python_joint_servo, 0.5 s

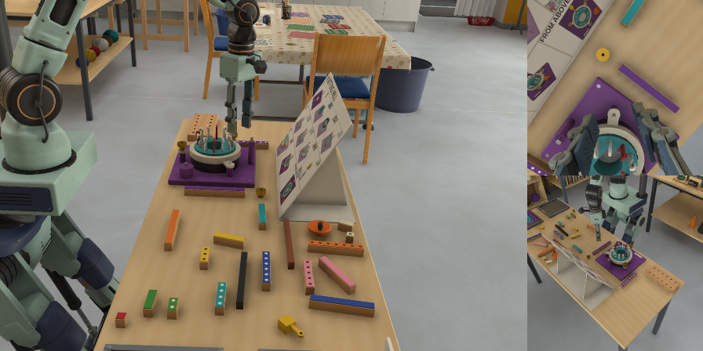R joints -38 24 -10 101 5 56 63, 450 241 196, 0 0 -100, -61 -79 0, 44. Torso joints 357. Base. Camera 497 -1003 686, 2 89 -46, 100 0 4
arm.servo_j([-0.664, 0.426, -0.181, 1.755, 0.092, 0.972, 1.106])
arm.gripper.move(0.044)
torso.move(0.357)
base.move(0.000, 0.000, 0.000)

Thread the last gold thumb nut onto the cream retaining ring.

arm.servo_j([-0.428, 0.611, -0.052, 1.669, 0.041, 0.866, 0.401])
